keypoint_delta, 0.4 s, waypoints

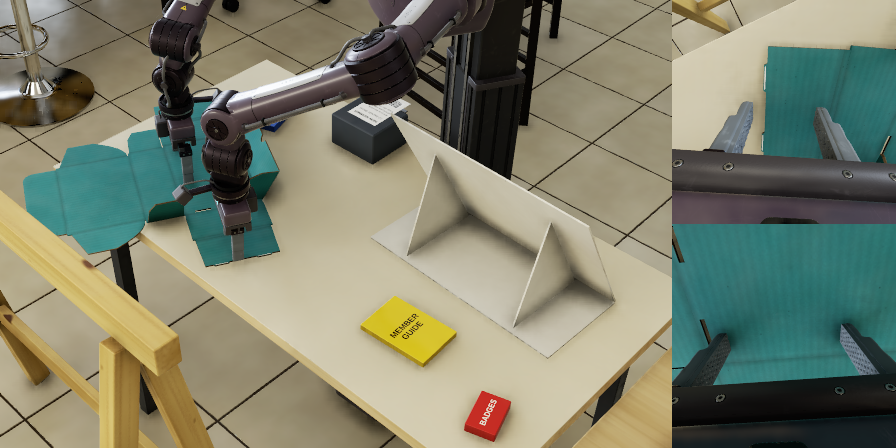R -314 1225 1649, -1 100 0, 31 0 -95, 109. L -187 1206 1378, -3 100 7, -31 -8 95, 60. Base. Camera 1240, 0 65 76, 100 0 0

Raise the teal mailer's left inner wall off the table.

R506515500501497509504501501 L496520505499499500499499500 B500500500
